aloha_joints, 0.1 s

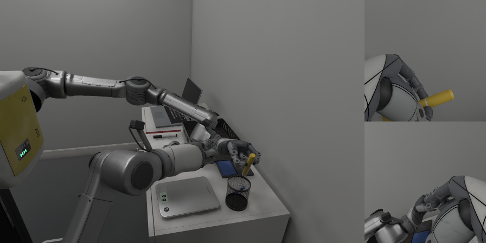R joints 25 43 -7 134 50 -63 89, 609 -170 1067, 20 90 -40, 98 -20 3, 104, tips 9 -10 133, 25 112 135, 7 113 135, -11 113 131. L joints 82 21 -88 45 -137 -20 -42, 813 -160 969, -3 -100 -7, -100 3 -1, 3, tips 17 -37 122, 19 -65 124, 7 -49 68, -11 -47 60. Torso joints 647. Camera 496 -673 1393, 17 88 -44, 98 -18 0
[1.438, 0.371, -1.537, 0.780, -2.387, -0.356, -0.728, 0.03, 0.017, -0.037, 0.122, 0.019, -0.065, 0.124, 0.007, -0.049, 0.068, -0.011, -0.047, 0.060, 0.439, 0.748, -0.127, 2.343, 0.876, -1.100, 1.560, 1.00, 0.009, -0.010, 0.133, 0.025, 0.112, 0.135, 0.007, 0.113, 0.135, -0.011, 0.113, 0.131, 0.647]

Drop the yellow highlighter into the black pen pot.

[1.438, 0.369, -1.536, 0.780, -2.386, -0.352, -0.729, 0.01, 0.016, -0.039, 0.122, 0.019, -0.062, 0.123, 0.007, -0.048, 0.071, -0.011, -0.046, 0.063, 0.438, 0.749, -0.126, 2.342, 0.877, -1.099, 1.559, 1.00, 0.009, -0.010, 0.133, 0.025, 0.112, 0.135, 0.007, 0.113, 0.135, -0.011, 0.113, 0.131, 0.647]
